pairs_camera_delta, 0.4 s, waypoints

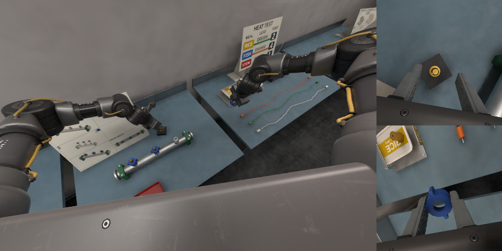R 271 -143 753, 1 19 98, 37 91 -18, 35. L -178 -5 768, 27 21 94, 78 52 -34, 55. Base. Head -8 57. Camera 735, 0 -55 -84

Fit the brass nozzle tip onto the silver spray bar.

R: position x=+0 y=+0 z=+0 grip=-10 | L: position x=+0 y=+7 z=+12 rotation rx=+0.1 ry=+0.5 rz=+0.4 | base forward=+0 left=+0 turn_left=+0.0
